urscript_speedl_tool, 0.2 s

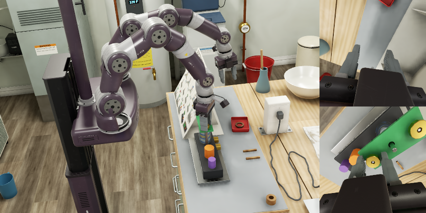R 105 944 1308, 0 100 0, 43 -1 90, 34. L 247 929 1658, 12 99 1, -96 12 -24, 51. Base. Camera 1131, -5 54 84, 100 9 0

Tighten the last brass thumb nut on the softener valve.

speedl(in_tool([-0.004, -0.001, 0.000, 0.01, 0.00, -1.12]), a=5) # right
rq_move(162) # right
speedl(in_tool([0.000, 0.000, 0.000, 0.00, 0.00, 0.00]), a=5) # left
rq_move(117) # left
set_base([0.000, 0.000, 0.00])
